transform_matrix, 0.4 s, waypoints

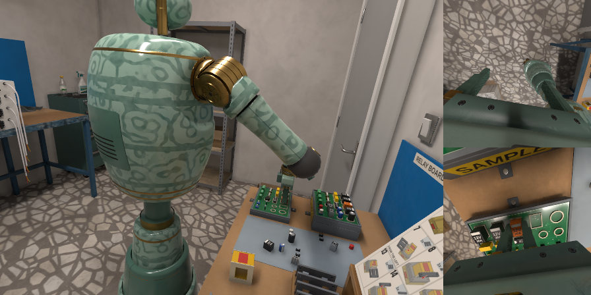R 431 -309 44, 1 -1 -100, -94 -35 0, 20. L 365 437 439, 0 -1 -100, 0 -100 1, 110. Base. Camera -448 -634 554, 75 59 -32, 64 -77 7
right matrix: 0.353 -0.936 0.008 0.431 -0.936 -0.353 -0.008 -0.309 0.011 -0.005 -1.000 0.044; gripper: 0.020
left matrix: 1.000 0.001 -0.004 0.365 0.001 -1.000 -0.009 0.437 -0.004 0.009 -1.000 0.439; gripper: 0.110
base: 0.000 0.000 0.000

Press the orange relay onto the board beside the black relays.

right matrix: 0.353 -0.935 0.005 0.431 -0.935 -0.353 -0.007 -0.309 0.008 -0.002 -1.000 0.041; gripper: 0.030
left matrix: 1.000 0.001 -0.004 0.365 0.001 -1.000 -0.009 0.436 -0.004 0.009 -1.000 0.439
